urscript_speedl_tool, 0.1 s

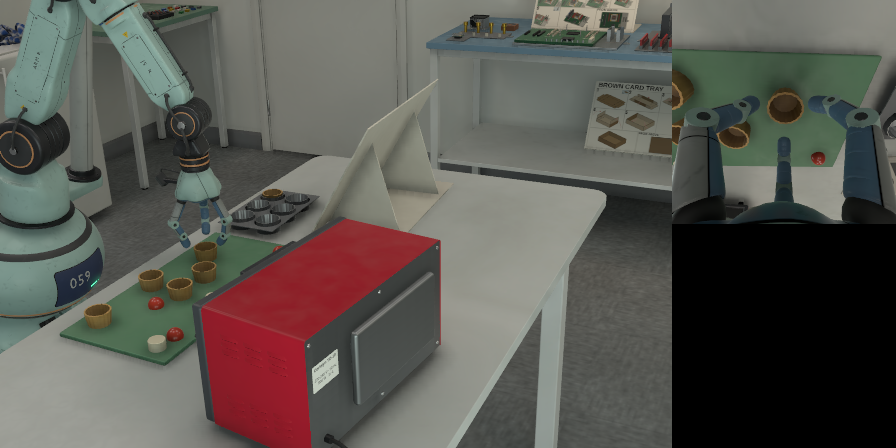R -307 709 1613, 1 100 0, 83 -1 55, 63, tips 0 -39 147, 34 20 146, -34 20 146. Base. Camera 1520, -2 40 92, 100 5 0

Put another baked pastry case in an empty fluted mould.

speedl(in_tool([0.000, -0.002, 0.060, 0.00, 0.00, 0.00]), a=5)
rq_move(142)
set_thumb([0.000, 0.000, 0.000])
set_index([0.000, 0.000, 0.000])
set_middle([0.000, 0.000, 0.000])
set_base([0.000, 0.000, 0.00])
